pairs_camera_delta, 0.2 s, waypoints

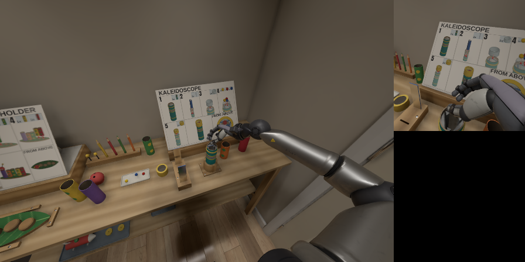R 61 39 572, -67 65 37, -25 -66 70, 14, tips 12 26 105, 20 53 105, 5 53 105, -9 34 55. Base. Head -19 39. Camera 579, 0 -77 -63

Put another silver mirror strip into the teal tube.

position x=-44 y=-2 z=+1 rotation rx=-1.5 ry=-1.2 rz=-0.9 grip=+4 thumb thumb_x=+0 thumb_y=-2 thumb_z=+0 index index_x=+0 index_y=+2 index_z=+0 middle middle_x=+0 middle_y=+1 middle_z=+0 ring ring_x=+0 ring_y=+0 ring_z=-1 | base forward=+0 left=+0 turn_left=+0.0
